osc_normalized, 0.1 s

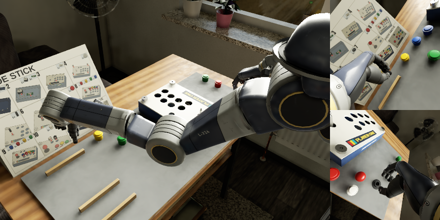R 364 -284 66, 0 -1 -100, 99 11 0, 33, tips 15 23 124, 24 71 125, 7 70 125, -10 40 66, -21 39 60. L 628 344 80, 0 0 -100, -89 46 0, 6, tips 15 -36 124, 24 -56 126, 6 -58 125, -10 -42 56, -22 -42 51. Base. Camera -35 630 715, 53 -58 -62, -73 -68 2

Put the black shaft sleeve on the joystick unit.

[0.000, 0.000, 0.000, 0.000, 0.000, 0.000, 0.31, 0.000, 0.000, 0.000, 0.000, 0.000, 0.000, 0.000, 0.000, 0.000, 0.000, 0.000, 0.000, 0.000, 0.000, 0.000, -0.066, -0.106, 0.023, 0.000, 0.000, 0.000, 1.00, 0.000, 0.000, 0.000, 0.000, 0.000, 0.000, 0.000, 0.000, 0.000, 0.000, 0.000, 0.000, 0.000, 0.000, 0.000, 0.000, 0.000, 0.000]
